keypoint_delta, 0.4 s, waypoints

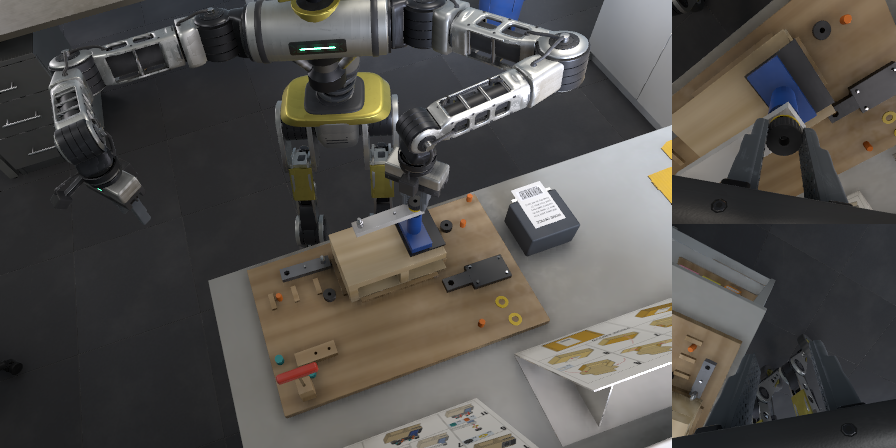R -485 806 565, 0 100 0, -85 0 52, 44. L 72 874 598, 0 100 -1, 87 -1 -50, 28. Base. Camera 1109, -9 84 53, 99 10 0

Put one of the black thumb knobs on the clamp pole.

R501500500500500500500500501 L500500500494500472507500529 B500500500
